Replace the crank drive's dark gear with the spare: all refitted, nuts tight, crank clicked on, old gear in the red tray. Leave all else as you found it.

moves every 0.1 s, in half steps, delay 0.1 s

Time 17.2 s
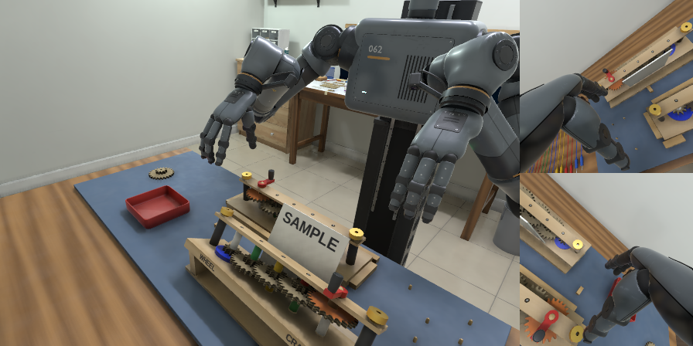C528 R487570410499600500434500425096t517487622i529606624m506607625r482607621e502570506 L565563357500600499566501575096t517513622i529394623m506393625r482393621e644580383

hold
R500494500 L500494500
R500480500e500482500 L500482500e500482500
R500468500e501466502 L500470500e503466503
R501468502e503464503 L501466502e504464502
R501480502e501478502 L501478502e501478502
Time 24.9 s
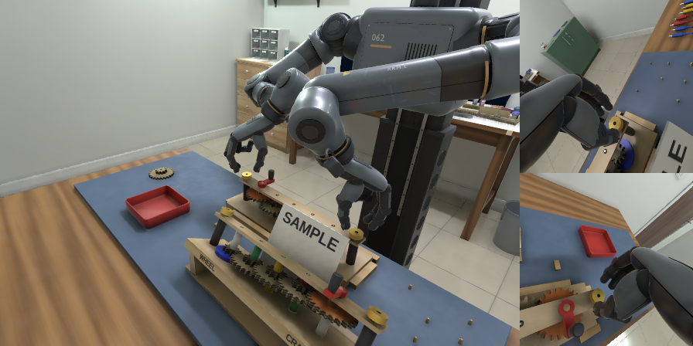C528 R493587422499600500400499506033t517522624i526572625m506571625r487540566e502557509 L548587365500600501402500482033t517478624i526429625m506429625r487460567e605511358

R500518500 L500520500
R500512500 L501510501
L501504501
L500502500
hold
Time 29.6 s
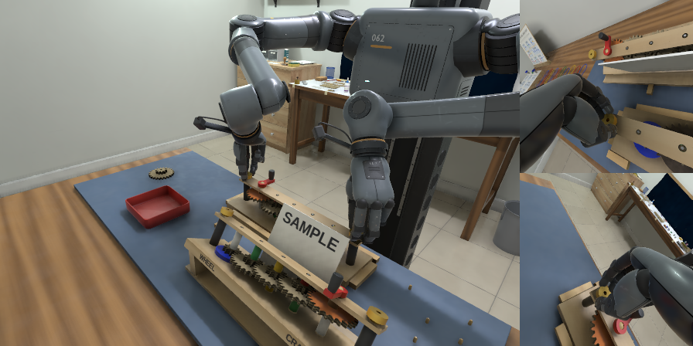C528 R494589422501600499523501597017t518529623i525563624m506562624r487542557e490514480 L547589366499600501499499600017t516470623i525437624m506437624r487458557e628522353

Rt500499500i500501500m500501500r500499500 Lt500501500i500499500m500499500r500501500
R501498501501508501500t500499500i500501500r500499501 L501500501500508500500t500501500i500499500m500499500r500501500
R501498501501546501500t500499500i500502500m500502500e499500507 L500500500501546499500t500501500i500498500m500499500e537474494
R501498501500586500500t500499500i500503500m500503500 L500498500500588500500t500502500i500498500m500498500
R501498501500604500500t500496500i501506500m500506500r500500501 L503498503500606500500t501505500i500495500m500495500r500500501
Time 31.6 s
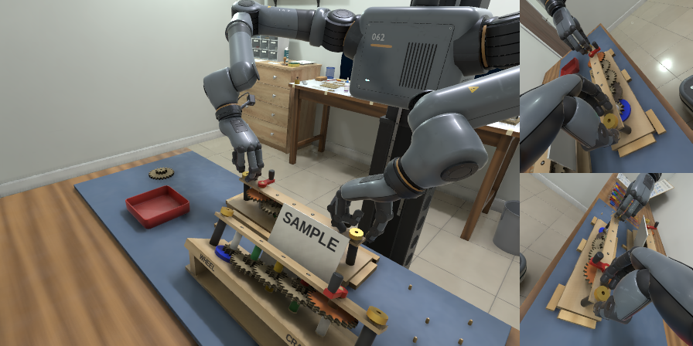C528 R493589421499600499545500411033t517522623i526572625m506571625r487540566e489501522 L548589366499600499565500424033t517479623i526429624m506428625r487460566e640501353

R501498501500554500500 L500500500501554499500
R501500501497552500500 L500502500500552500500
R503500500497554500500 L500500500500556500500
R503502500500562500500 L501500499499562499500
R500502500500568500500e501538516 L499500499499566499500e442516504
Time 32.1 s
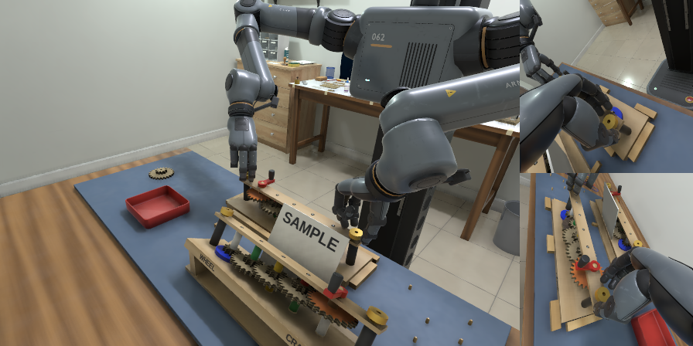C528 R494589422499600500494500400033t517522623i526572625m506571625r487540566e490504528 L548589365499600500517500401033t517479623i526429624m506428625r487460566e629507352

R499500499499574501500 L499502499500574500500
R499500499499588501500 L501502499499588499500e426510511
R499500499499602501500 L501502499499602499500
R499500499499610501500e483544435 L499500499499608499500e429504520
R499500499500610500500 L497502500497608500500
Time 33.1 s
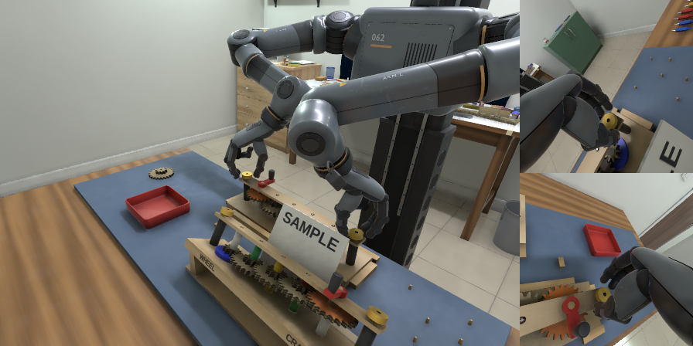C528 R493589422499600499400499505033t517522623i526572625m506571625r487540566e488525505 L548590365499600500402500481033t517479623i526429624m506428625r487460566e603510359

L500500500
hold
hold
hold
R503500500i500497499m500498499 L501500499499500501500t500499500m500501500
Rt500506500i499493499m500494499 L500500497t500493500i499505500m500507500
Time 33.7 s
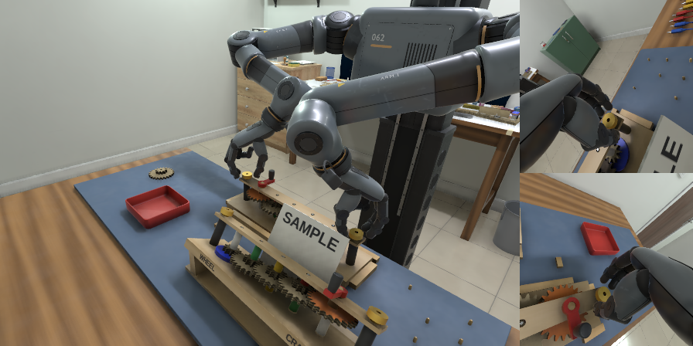C528 R493589422499600500400499505032t517522623i526571625m506571625r487540566e488525504 L548590365499600500402499482033t517478623i526429624m506429625r487460566e603510359

Rt500510500i499494500m500495500 Lt500489500i499510500m500510500
Rm500496500 Lt500496499i500501500m500502499
Rt500501500i500496500m500496500 Lt500501500i500500501m500501500
R500500500500492500500t500497500i500499500m500495500 L500500500500492500500t500498500i500501500m500502500
R500500500500454500500t501506498i500497499m500498499 L500498500501454501500t501491498i499506499m500506499r500500498
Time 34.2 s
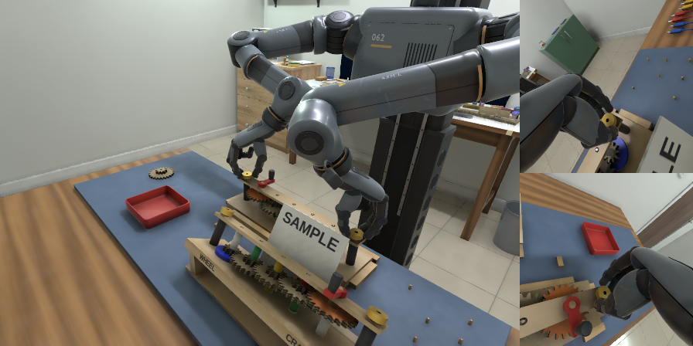C528 R494589422499600500400499503021t517527624i525565625m506564625r487540566e488525505 L548590365499600500402499479023t517473623i525433625m506435625r487460566e604510358

R501500499500414500500t501514496i500495498m500497498r500500497e497456571 L500498500501414501500t501485496i499508497m500508497r500500497e525504491
R503498500500396500500t501516496i499493498m500495497 L500498500500394500500i499507498m500508497
R501498501500392500500t501515496m500494498r500500497 L501498501500390500500t501486496m500509497r500500497e549496482
R501498501499390499500r500500497 L501496501501392501500r500500497
R501498501497392500500i499493498r500500497 L500496500501394501500m500508497
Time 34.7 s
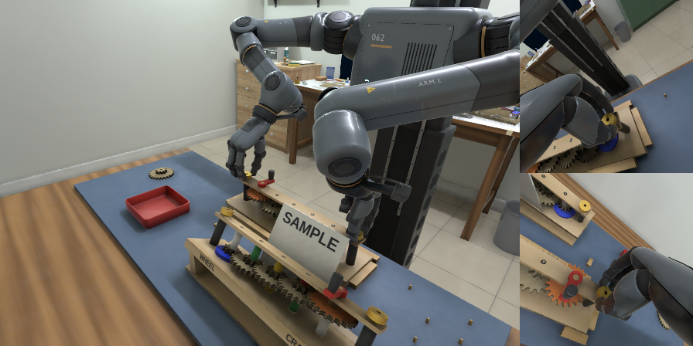C528 R494589422498600501437500423017t517530623i525564624m506564624r487540563e489513525 L548590365499600499457498410018t517471623i525436624m506436625r487460562e615510354

R500498500497404500500r500500497 L500496500503404500500t502486496r500500497
R500498500499416499500r500500497e504450504 L500496500501414501500e566478490
R500498500499424499500 L500496500501424501500
R500496497499436499500t500514496r500501498 L500496500501436501500r500499498
R500496497500448500500 L500496500501446501500
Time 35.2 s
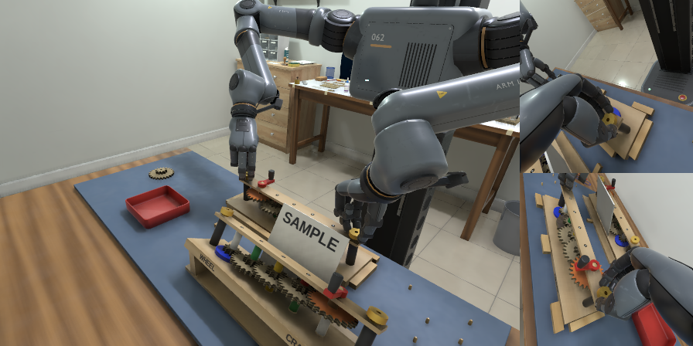C528 R494589422499600499509499400017t517530623i525563624m506564624r487541558e490500526 L548589365500600500532499405018t517471623i525436624m506436625r487459559e632506352

R499498499500452500500 L500496500501450501500e535478501
R499498499500450500500r500501499 L500498500501450501500t501486496r500499499
R501498499501444501500 L500496500499444501500
R503500500501436501500 L500498500497436500500
R503498500501430499500 L499498499500432500500e533460510
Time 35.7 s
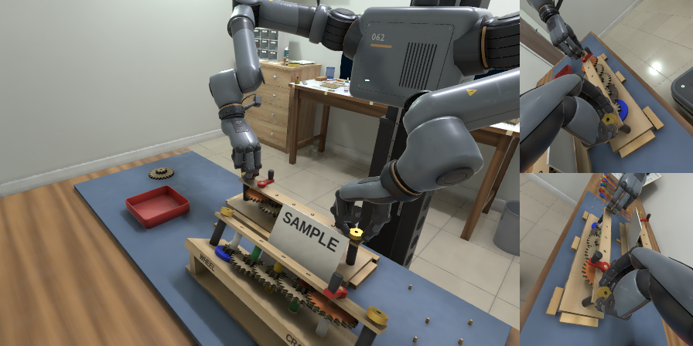C528 R494589422498600498556500417017t517530623i525563624m506564624r487542557e488499518 L548589365500600499575499434018t517470623i525436624m506436625r487458557e642500353

R503498500501436499500 L499498499501440501500
R504498499501448499500 L499498499500450500500e509462508
R504498499501454499500 L499498499500456500500
R504498499501456499500 L500498500501458501500e520500503
R504498499503456500500 L499498501500458503500
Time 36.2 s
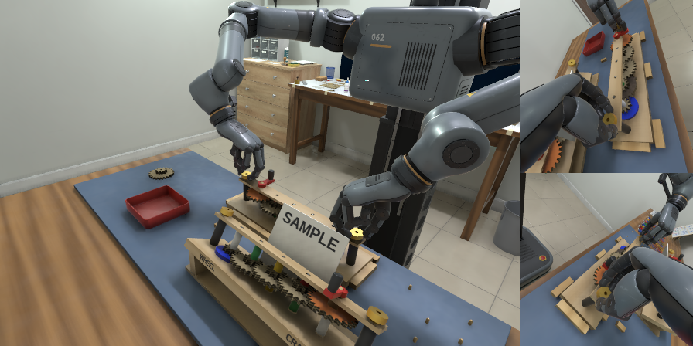C528 R494589422500600497588499453017t517529623i525563624m506564624r487542557e487505510 L548589365501600501597500475018t517471623i525436624m506437624r487458557e646493355

R506498500503450500500 L499498501499450501500
R506498500503438500500 L499498501500440500500
R506498500501432501500e500514441 L500498500500432500500
R504498499501420501500 L499498499499420501500
R503498500503404500500e508514424 L497498500499406501500
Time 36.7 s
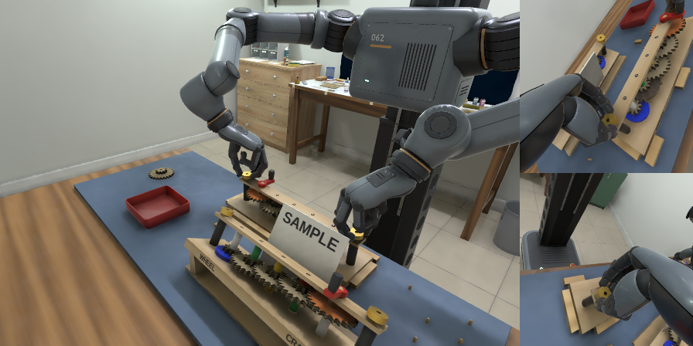C528 R494589422500600498599501510017t517529623i525563624m506563624r487542557e487510497 L548589366501600501594499533018t517471623i525436624m506437624r487458557e652505354

R503498500503394500500 L497498497500396503500
R504498499501390501500e515506431 L497498497499390501500e425540487
R503498500501390501500 L499498499499390499500
R503498500503390503500e514498455 L499498499499390499500
R506498500503412503500 L499498499499412499500
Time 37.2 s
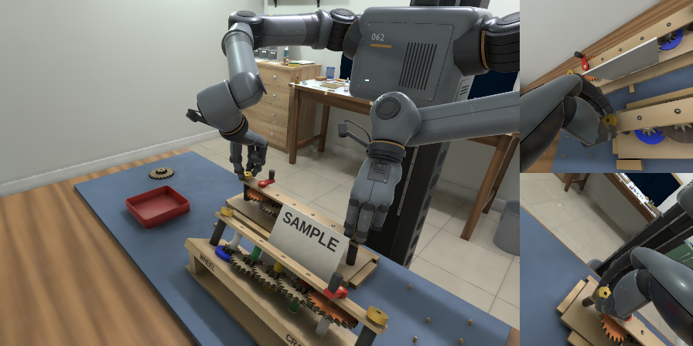C528 R494589422501600498545501589017t517529623i525563624m506563624r487542557e490511481 L547589365498600502523499597018t516472623i525437624m506437624r487458557e634516352

R504498501504450501500 L500498500499450499500
R504498501503480500500 L500498500500480497500
R504498501501492501500 L500500500500494497500
hold
hold
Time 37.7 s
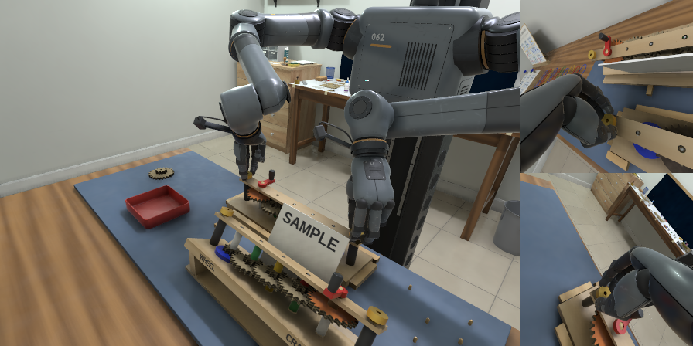C528 R494589422501600499523501597017t517529623i525563624m506563624r487542557e491511479 L547589365498600501499499600018t516471623i525437624m506436624r487458557e628520353

Rt500508498i500497499m500498499 Lt501492498i500502499m500504498
R503500500t501500500i500500501m500499500 L503500500t501500500i500501500m500501500
Rt500499500i500501500m500501500 Lt500501500i500499500m500499500
R501498501501510501500t500498500i500501500m500502500 L501500501499508499500t500501500i500498500m500498500e501492499
R501498501500548500500t499498500i500502500m500502500e497500508 L501500501499546499500t500502500i500498500m500498500e533478496
R501498501500586500500t499498500i500503500m500503500 L501498501500586500500t500503500i500497500m500497500
R501496501500604500500t499495500i501506500m500506500r500499503e487502538 L504496501500606500500t500505500i501494500m500494500r500501504e591456500
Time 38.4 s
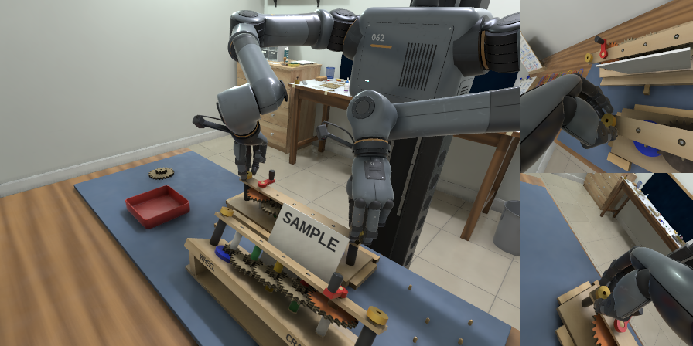C528 R494589422500600499545501589023t517526624i525566625m506566624r487542557e490511481 L547589365499600500522500597023t516474623i525435624m506434625r487458557e635516352

R501498501500608500500r500498506 L507498501500610500500t501503500m500495500r500502506
R500498500499610499500t500497500r500498506e483492565 L504498501500610500500t501502500r500502506
R500500503499608499500r500499506 L503500500500608500500r500501505
R497498503499596499500 L500498500500598500500r500500504
R499500501500584497500r500500503 L501498499501586501500
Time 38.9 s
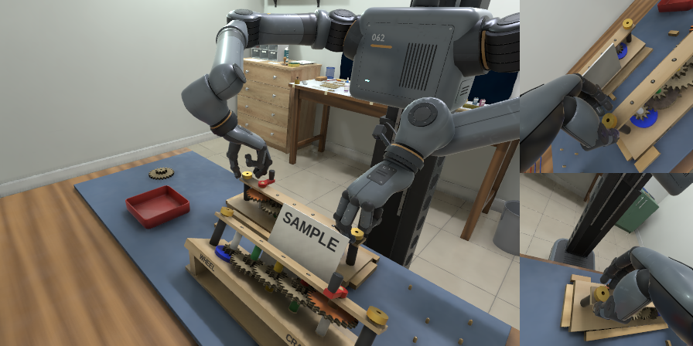C528 R494589422499600499599501511033t517522624i526571625m506571624r487540565e486510498 L548589366500600500594500534032t517478623i526429624m506428625r487460564e652505354

R500500500499574499500e499480561 L501498499501574501500e486448503
R501500501499560499500 L500498497501558501500
R499498501500548500500 L500498497500546500500e458440503
R500500503500542500500 L500500497500540500500e458450503
R500500500499540499500 L499498496499538499500e473484499
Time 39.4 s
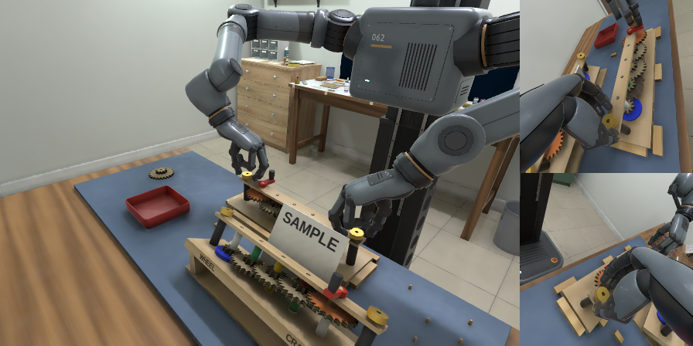C528 R494589421499600499589500454033t517522624i526571625m506571624r487540567e487505510 L548589366499600500597501476033t517478623i526429624m506428625r487460566e645491355

R500500500499540499500 L501500499500542497500
R500500500500550500500 L504502501501552499500
R500500500501562501500 L501500501500564500500
R500500500499568501500e511460531 L500498503500570500500
R500498500497562500500 L500498503501562499500
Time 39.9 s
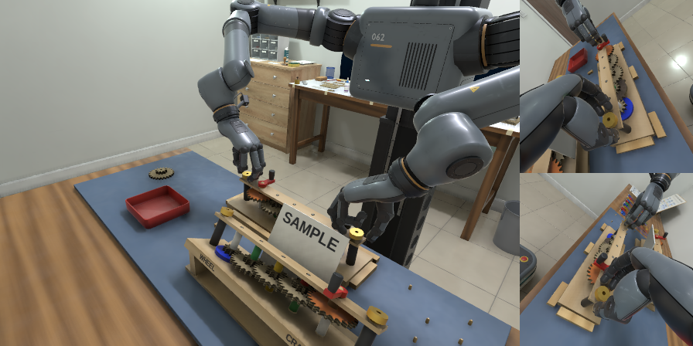C528 R494589421499600500557500418033t517522624i526571625m506571624r487540567e489499519 L548589365499600499575500434033t517478623i526429624m506428625r487460566e640499353

R499498501497552500500 L501500501501552499500
R501500501500546500500 L500500500501548499500e466516497
R503500500500546500500e504496516 L500500500500546500500
R503500500500548500500 L499500499499548499500
R503500500499556499500 L500502500499556499500
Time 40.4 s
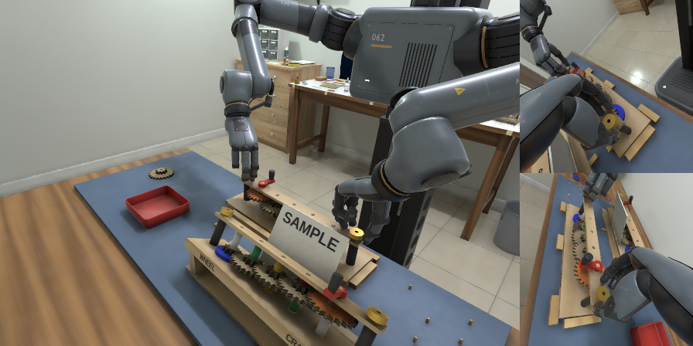C528 R494589421498600499512500401033t517522624i526571625m506571624r487540567e490497524 L548589365499600500535500406033t517478623i526429624m506428625r487460566e631504352

R500502500499564499500 L500502500499564499500e446518503
R499500499499572501500 L500500500500572500500
R499498499499586501500e493538490 L499500499500586500500e428512513
R500498497499602501500 L500502497499600499500
R499500496499608501500 L499502499497606500500
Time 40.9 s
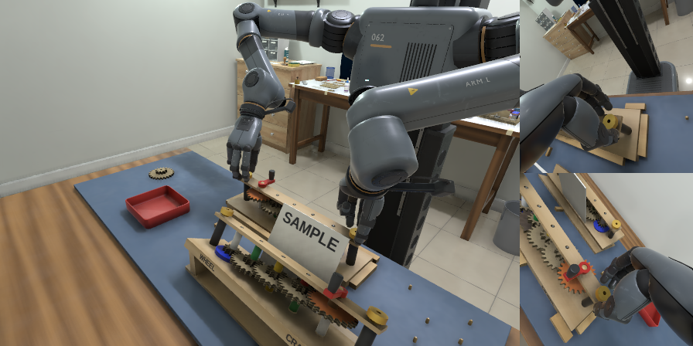C528 R494589422499600500445499416033t517522624i526571625m506571624r487540567e489509524 L548589365499600500466500406033t517478623i526429624m506428625r487460566e614508355

R499502499500608500500e484542419 L499502499497608500500e438502520
R500502500500608500500 L499502499497608500500
R500500500501602501500e496536405 L500500500497602500500
R503500500504570501500 L500500503499570499500
R501498499504532501500 L499500501499532499500
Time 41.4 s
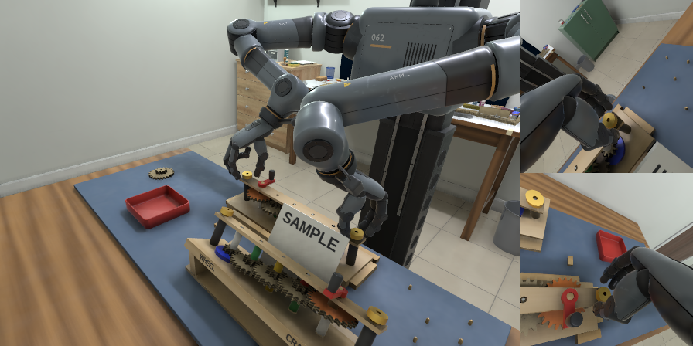C528 R493589421499600498400499497033t517522624i526571625m506571624r487540567e487518504 L548589365498600501403499474033t517478623i526429624m506428625r487460566e604508358

R500500500503510500500 L500500500497510500500
hold
R501500501500500500500
L500500500500500500500
R500500500
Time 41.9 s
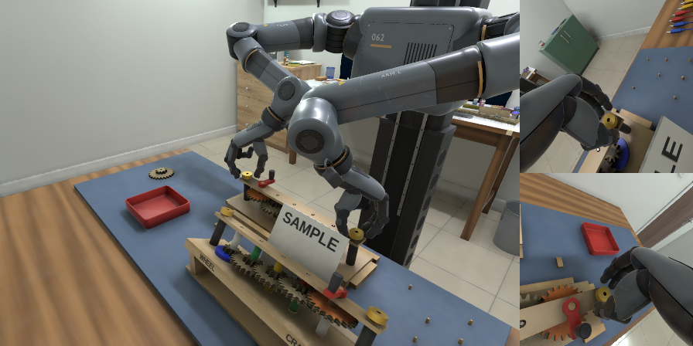C528 R494589421499600500400499506033t517522624i526571625m506571624r487540567e487519502 L548589365499600500402499482033t517478623i526429624m506428625r487460566e603508359

Rt500503500i500497500m500498500 Lt500497500i500501500m500503499
R500500500t500509500i499492500m500492500 L501502499t500492500i499507500m500509499
R503500500t500502500i500499500m500499500 Lt500499500i500500501m500501500
Rt500507498i500497499m500497499r500500499 Lt501494499i500502500m500502500r500500499
Rt500499500i500496500m500497500r500501500 L501500499500498500500t500497500i500503500m500503500r500500501
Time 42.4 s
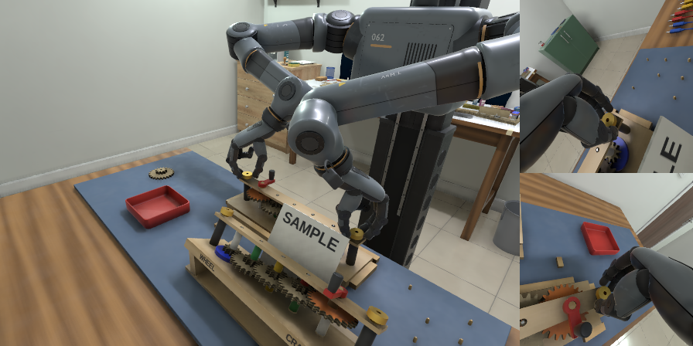C528 R494589421499600500400499505024t517527623i525567624m506568624r487540567e487519502 L548590365499600500402499482025t517474623i525431625m506432624r487460566e603508359

Ri500496500 Li499506500
R500500500500492500500t500497501i500501501m500496501r500500501 L501500501500492500500t500503500m500504500r500500501
R500500500500454500500t500504499i500499499m500499499 L501500501500454500500t500498500i500501500m500501500e506498497
R503500500500412500500t501510497i500496498m500497498r500500497 L501500501500414500500t501491498i500502499m500503499r500500498
R503498500500392500500t501516496i499493498m500495497 L501498501500394500500t501486497i500505498m500505498r500500497
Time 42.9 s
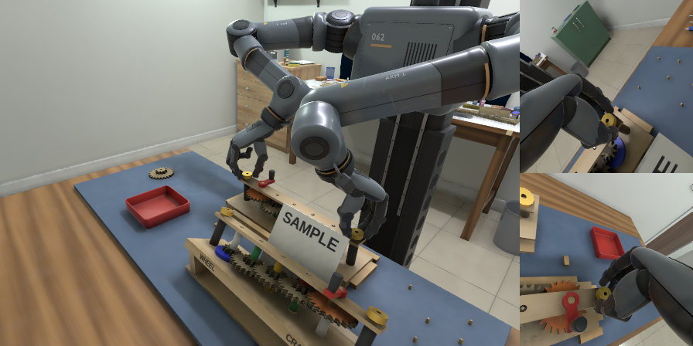C528 R494589421499600500404499472020t517528623i525564624m506564624r487540566e487516510 L548590365499600499413499450020t516472624i525436625m506436625r487460567e605509358

R501498501500390500500 L501498501503390500500t502484496i500507498m500507497r500500497e551502480
R501498501497390500500i500494499m500494498r500500497 L501498501503390500500r500500497
R501498501497392500500e516454558 L501498501501392501500t502485496i499507498m500508497r500500497e574488483
R500498503499404499500r500500497 L501496501501404501500r500500497
R500498500499416499500r500500497 L500496500501416501500r500500497
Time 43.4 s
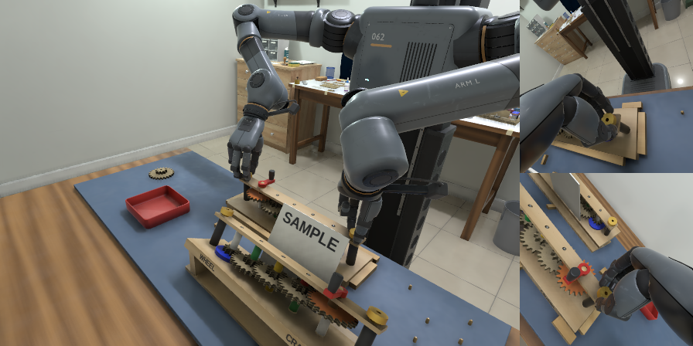C528 R494589422498600500470499405017t517530623i525563624m506564624r487541561e490504527 L548590365500600499493499400018t516471623i525437624m506436624r487460562e622507353

R500498500499426499500e501474499 L500498500501426501500e561480496
R500496500499442499500r500501497e500444469 L500496500501440501500r500499497
R499498499500454500500 L500496500501454501500
R496498499500460503500 L500498500501460501500
R499498499500462503500r500501499e499482473 L501498501500460500500r500499498
